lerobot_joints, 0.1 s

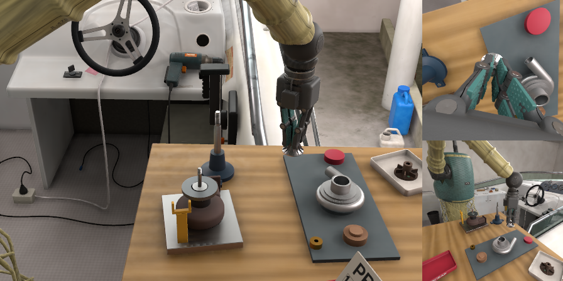R joints 126 12 26 89 -40 -48 -3, 828 -124 926, 1 -1 -100, 62 -78 1, 9. Torso joints 638. Base. Camera 291 -1062 1597, 29 79 -54, 94 -34 0
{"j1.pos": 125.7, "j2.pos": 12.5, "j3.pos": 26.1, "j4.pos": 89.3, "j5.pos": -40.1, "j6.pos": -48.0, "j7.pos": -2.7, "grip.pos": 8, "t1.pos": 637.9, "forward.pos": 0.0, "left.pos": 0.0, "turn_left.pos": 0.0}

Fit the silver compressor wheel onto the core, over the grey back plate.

{"j1.pos": 131.3, "j2.pos": 14.8, "j3.pos": 24.5, "j4.pos": 97.5, "j5.pos": -40.7, "j6.pos": -46.5, "j7.pos": -1.2, "grip.pos": 6, "t1.pos": 638.1, "forward.pos": 0.1, "left.pos": 0.0, "turn_left.pos": 0.0}
